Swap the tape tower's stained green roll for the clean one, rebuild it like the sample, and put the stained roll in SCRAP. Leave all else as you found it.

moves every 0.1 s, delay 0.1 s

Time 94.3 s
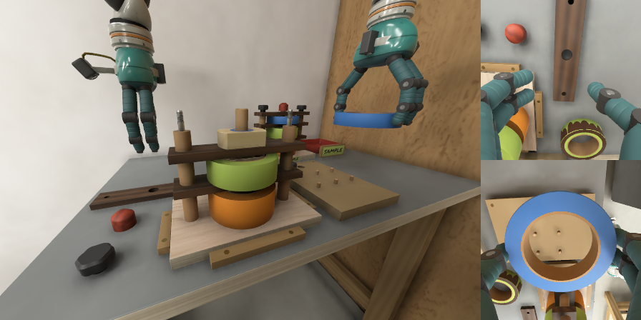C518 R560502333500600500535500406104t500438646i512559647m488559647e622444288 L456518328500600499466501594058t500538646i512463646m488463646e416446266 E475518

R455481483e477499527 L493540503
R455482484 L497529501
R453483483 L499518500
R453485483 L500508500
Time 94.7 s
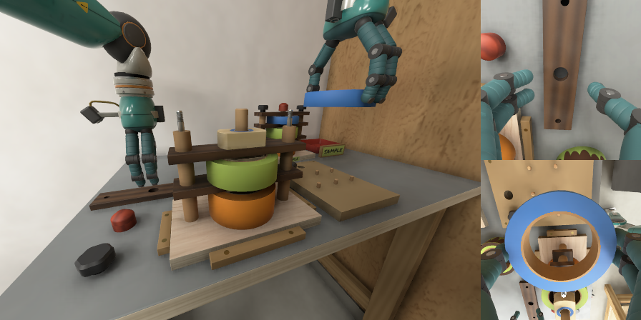C518 R540493326501600500535500406104t500438646i512559647m488559647e612444300 L454533329500600499466500594058t500538646i512463646m488463646e415456268 E475518

R453486483
R452489483e461496525 L500500500
R452493483e457494522
R453501483e456496519
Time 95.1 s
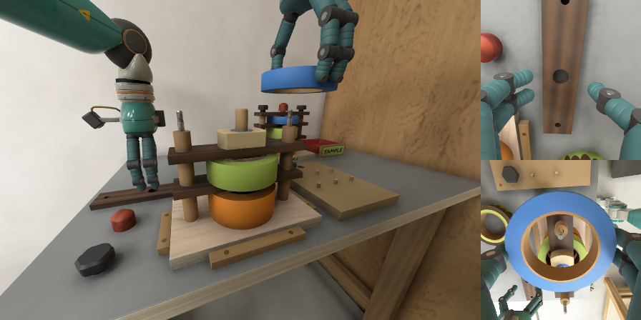C518 R520488318501600500535500406104t500438646i512559647m488559647e595443312 L454534329500600500466500594058t500538646i512463646m488463646e415457268 E475518

R455509484
R466520488
R478527492
R490524496
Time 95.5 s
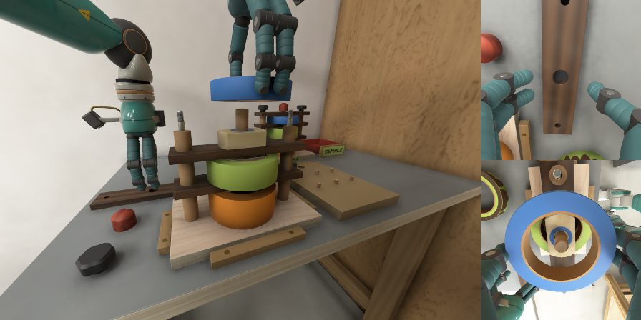C518 R503494312501600500535499406104t500438646i512559647m488559647e577443320 L454534329500600500466500594058t500538646i512463646m488463646e415457268 E475518

R497516498
R500507499
R500502500
hold
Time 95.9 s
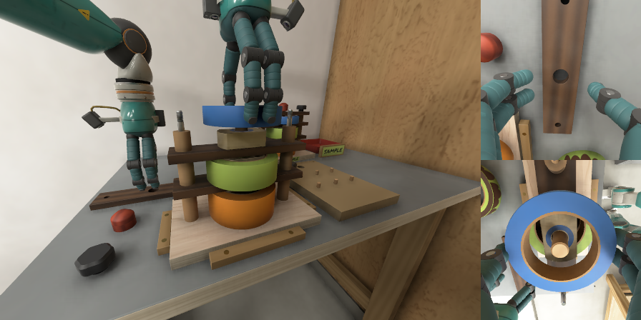C518 R501500311501600500535500406104t500438646i512559647m488559647e575447321 L454534329500600500466500594058t500538646i512463646m488463646e415457268 E475518

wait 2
R500501500 L500502500500501500500
R500503501 L500504500
R499504501 L500505500
R499504500 L500504500
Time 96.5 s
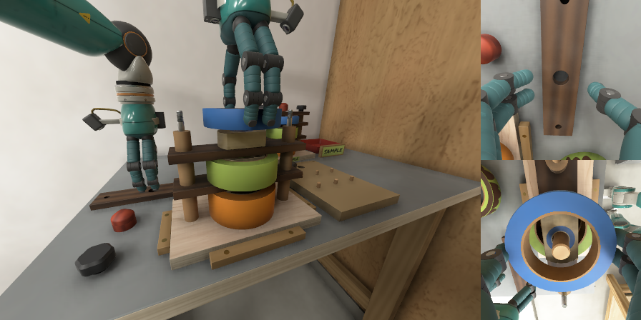C518 R501501311501600500535500406104t500438646i512559647m488559647e575447321 L454535329500600500467500594058t500538646i512463646m488463646e415458268 E475518

R500505500 L500504499
R500505500 L500504499
R500504500 L500504500
R500504500 L500504500
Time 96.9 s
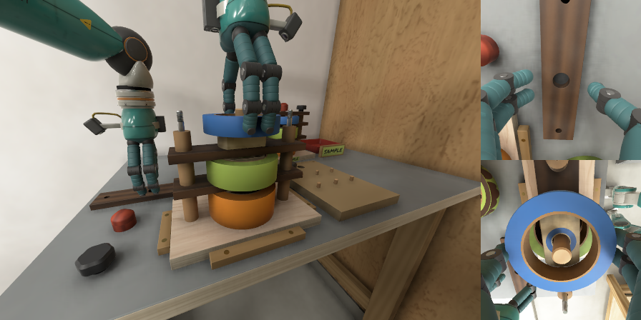C518 R501503311501600500535499406104t500438646i512559647m488559647e575448322 L454537329500600500467500594058t500538646i512463646m488463646e415459268 E475518

R500505500 L500505500
R500505500 L500505500
R500505500 L500504500
R500505500 L500504500
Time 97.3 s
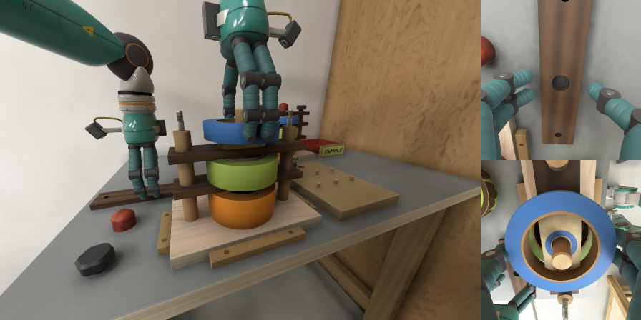C518 R501506311501600500535499406104t500438646i512559647m488559647e575449322 L454539329500600500467500594058t500538646i512463646m488463646e415460268 E475518

R500505500 L500504500
R500504500 L500504500
R500504500 L500504500
R500504499i500491501m500488502 L500504500
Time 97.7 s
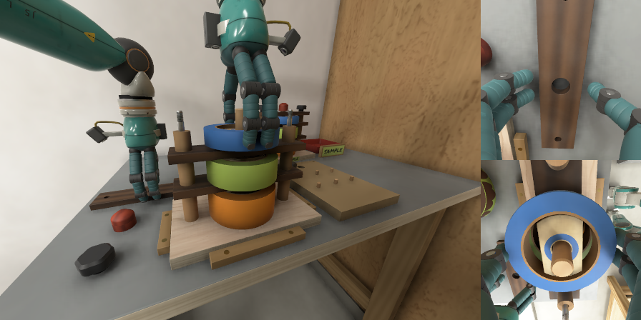C518 R501507311501600500535500406104t500438646i512559647m488559647e575450322 L454541329500600500467500594058t500538646i512463646m488463646e416461268 E475518

L500503500
R500501500
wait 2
R500500500t500510502i500493501m500491501 Lt500496500i500504500m500504500
Rt500503500i500498500m500497500 Lt500488500i500512500m500512500
Rt500499500i500501500m500501500 Lt500488500
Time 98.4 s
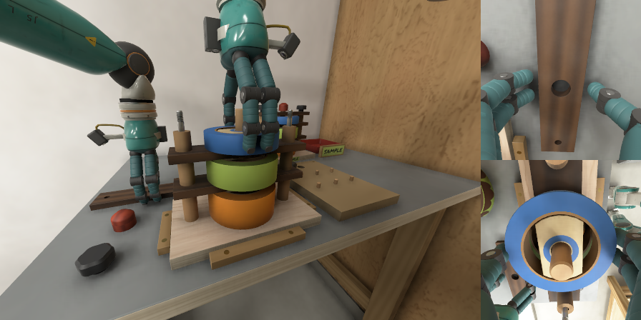C518 R501508311501600500535499406104t500438646i512559647m488559647e575451322 L454542329500600500467500594057t500537646i512463646m488464646e416462268 E475518

R500498500t500498500i500502500m500502500 Lt500489500i500512500m500511500
R501491501500499500500t500497500i500503500m500503500 Lt500493498i500503499m500504499
R502483502500497500500t500497500i500504500m500504500 Lt500481493i500512496m500512496
R506476507500490500500t500493500i500508500m500508500 L500500500499500500500t500471488i500520494m500521493
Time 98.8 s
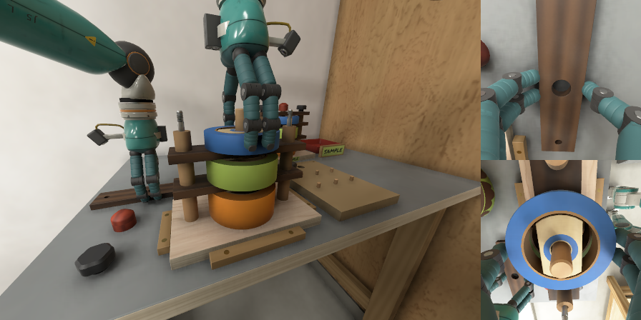C518 R501507311501600500536499407110t500435646i512562647m488562647e575450322 L454542329500600500467500594044t500531647i512470647m488470647e416461268 E475518

R511473515500481500500 L500498500t500471488i500522493m500523492
R519484525500469500500 L500492500t500470488i500525493m500525492
R526500532500458500500t500499500e525504493 L500482500e499486498
R529515535500453500500e526510493 L503468499
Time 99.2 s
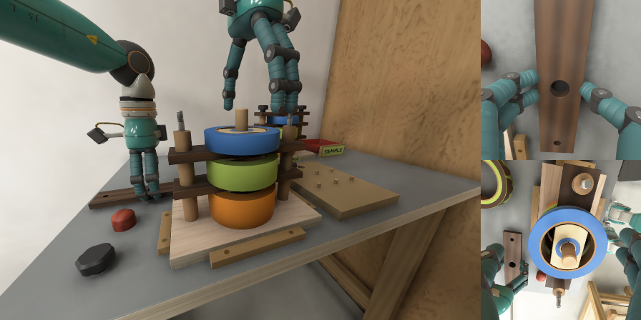C518 R506497318500600500561500421124t500428646i512570647m488569647e580448320 L454540329500600499467501594041t500529645i512470646m488470646e416461268 E475518

R529523535500452500500e525513493 L506457498
R528529535500453500500 L509451497
R527531534501454500500 L512449495
R526533532501456500500 L518453493
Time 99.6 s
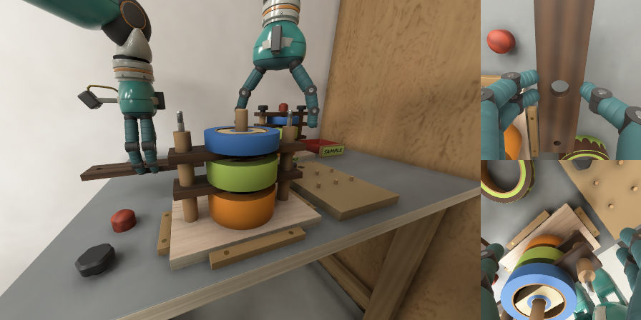C518 R518507333500600499598500480125t500428646i512570647m488570647e591453317 L456523328500600499467501594041t500529645i512470646m488470646e416450267 E475518

R525532531501458500500 L524455492
R523531529501461500500 L530459489
R521527525500466500500 L535464487
R515519517500475499500 L540471485
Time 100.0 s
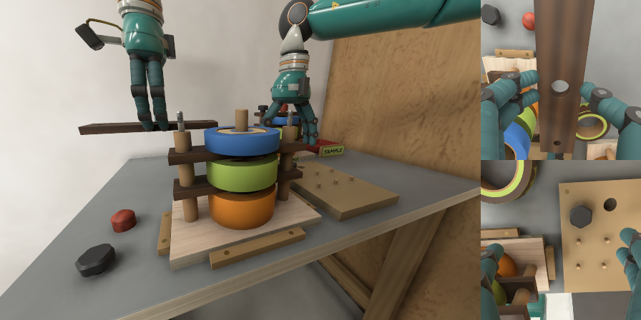C518 R529521347500600499591501542125t500428646i512570647m488570647e597460315 L466503325499600499467501594041t500529645i512470646m488470646e420439266 E475518

R508511510501485500500 L543476484
R503505505501493500500 L546483483
L547488483
L544495484
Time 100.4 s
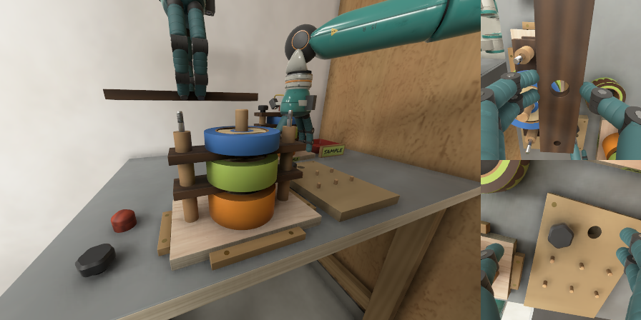C518 R533527353500600499577500564125t500428646i512570647m488570647e598462315 L485493318499600499467501594041t500529645i512470646m488470646e430433267 E475518

L538500486
L525505491
L512508496
L503506499
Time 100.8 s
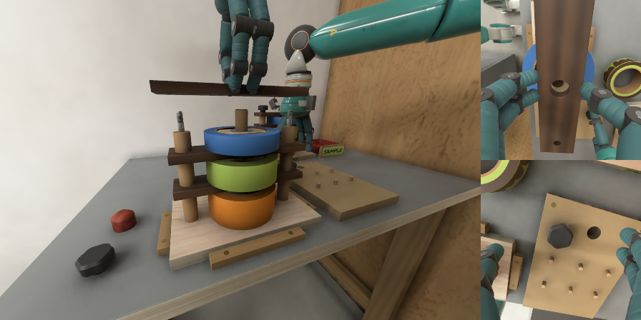C518 R533527353500600499577500564125t500428646i512570647m488570647e597462315 L501492312499600499467501594041t500529645i512470646m488470646e440431268 E475518

hold
L500500500
hold
Rt500504500i500496500m500496500 L500500500500499500500
Rt500512500i500488500m500489500 L500501501
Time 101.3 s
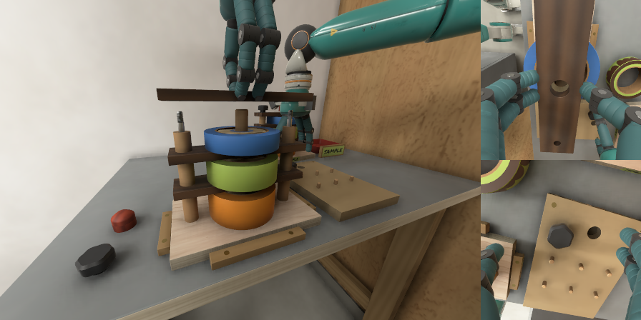C518 R533527353500600500577500564125t500428646i512570647m488570647e598462315 L502494311499600499467501594041t500529645i512470646m488470646e441432269 E475518

Rm500489500 L501502501500500501500
Rt500509499i500489499m500489499 L501504501
Rt500506500i500489500m500489500 L500505500
Rt500505500i500489500m500489500 L499505500
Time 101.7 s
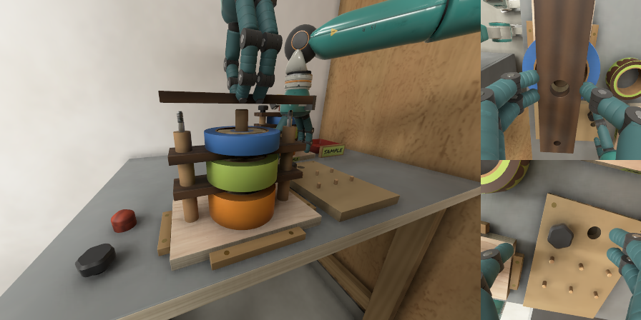C518 R533527353500600500577500564101t500440646i512557647m488558647e598462315 L502495312498600499466501594041t500529645i512470646m488470646e441432269 E475518

Rt500506500i500488500m500488500 L499505500
Rt500507500i500490500m500490500 L500505500
Rt500508500i500495500m500495500 L500505500t500471489i500525492m500526492
Rt500509500i500497500m500497500 L500505500
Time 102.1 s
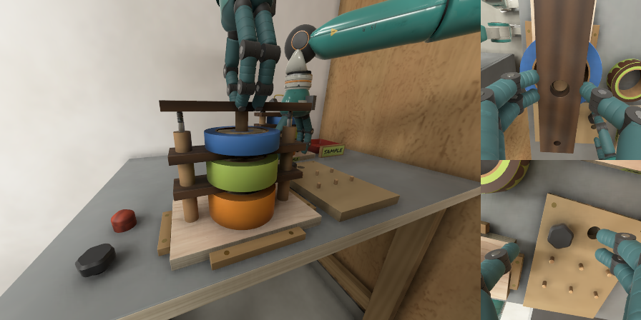C518 R533527353500600499577500564078t500448646i512543647m488543647e598462315 L502497312498600499466501594041t500529645i512470646m488470646e441433269 E475518

Rt500506500i500499500m500499500 L500505500
Rt500504500i500493500m500493500 L500505500
Rt500500499i500499500m500499500 L500505500
Rt500502500i500498500m500498500 L500505500
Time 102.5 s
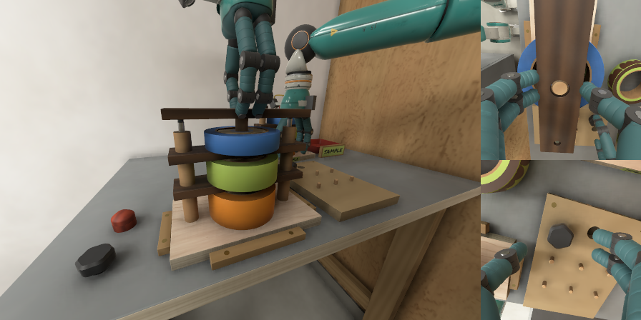C518 R533527353500600499577500564069t500455646i512541647m488541647e598462315 L502499312498600499466501594041t500529645i512470646m488470646e441434270 E475518

Rt500503500i500502500m500502500 L500505500
L500505500
L500505500
L500505500
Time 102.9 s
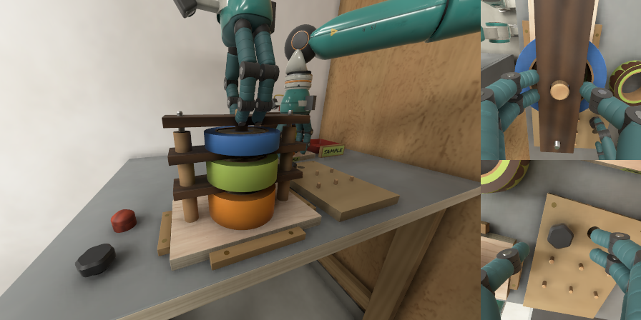C518 R533527353500600499577500564066t500457646i512540647m488540647e598462315 L502502312498600499466501594041t500529645i512470646m488470646e441435270 E475518

L500505500
hold
L500500500
hold
